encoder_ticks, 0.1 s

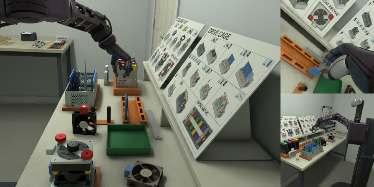R joints 115 51 -124 99 68 -62 77, 569 -260 196, -2 1 -100, 93 -36 -3, 16, tips 12 25 104, 19 54 105, 5 54 105, -8 34 55, -18 32 50. Torso joints 650. Base. Camera 244 -1042 458, 43 82 -37, 89 -44 6
3362,2623,641,3175,2825,1343,2921,16,12,25,104,19,54,105,5,54,105,-8,34,55,-18,32,50,650,0,0,2048

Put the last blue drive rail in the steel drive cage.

3310,2634,638,3119,2805,1400,2884,16,12,25,104,19,54,105,5,54,105,-8,34,55,-18,32,49,650,0,0,2048
